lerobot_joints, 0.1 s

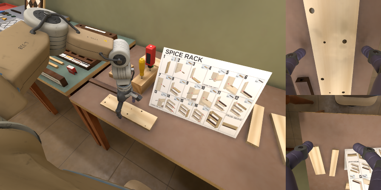R joints 148 33 -120 116 -74 43 76, 330 -257 334, 0 0 -100, 0 100 0, 70, tips 0 -44 146, 0 43 147. L joints 93 39 -118 92 -63 0 143, 401 322 32, 0 0 -100, -100 0 0, 98, tips 0 58 146, 0 -57 147. Torso joints 499. Base. Camera 90 41 587, 57 35 -74, 52 -86 0
{"right_j1.pos": 148.3, "right_j2.pos": 32.6, "right_j3.pos": -120.3, "right_j4.pos": 115.5, "right_j5.pos": -74.1, "right_j6.pos": 43.4, "right_j7.pos": 76.2, "right_grip.pos": 56, "right_thumb_x.pos": 0.0, "right_thumb_y.pos": -43.9, "right_thumb_z.pos": 146.1, "right_index_x.pos": 0.0, "right_index_y.pos": 42.8, "right_index_z.pos": 146.8, "left_j1.pos": 93.4, "left_j2.pos": 38.8, "left_j3.pos": -118.1, "left_j4.pos": 92.2, "left_j5.pos": -63.4, "left_j6.pos": 0.4, "left_j7.pos": 143.0, "left_grip.pos": 78, "left_thumb_x.pos": 0.0, "left_thumb_y.pos": 57.5, "left_thumb_z.pos": 146.2, "left_index_x.pos": 0.0, "left_index_y.pos": -57.3, "left_index_z.pos": 147.0, "t1.pos": 499.1, "forward.pos": 0.0, "left.pos": 0.0, "turn_left.pos": 0.0}

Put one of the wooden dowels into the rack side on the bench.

{"right_j1.pos": 148.3, "right_j2.pos": 32.6, "right_j3.pos": -120.3, "right_j4.pos": 115.6, "right_j5.pos": -74.1, "right_j6.pos": 43.4, "right_j7.pos": 76.2, "right_grip.pos": 56, "right_thumb_x.pos": 0.0, "right_thumb_y.pos": -44.0, "right_thumb_z.pos": 145.2, "right_index_x.pos": 0.0, "right_index_y.pos": 43.1, "right_index_z.pos": 146.8, "left_j1.pos": 98.9, "left_j2.pos": 43.4, "left_j3.pos": -118.1, "left_j4.pos": 95.5, "left_j5.pos": -67.0, "left_j6.pos": 3.2, "left_j7.pos": 135.7, "left_grip.pos": 67, "left_thumb_x.pos": 0.0, "left_thumb_y.pos": 51.5, "left_thumb_z.pos": 146.2, "left_index_x.pos": 0.0, "left_index_y.pos": -46.3, "left_index_z.pos": 147.0, "t1.pos": 499.1, "forward.pos": -0.1, "left.pos": 0.0, "turn_left.pos": 0.0}
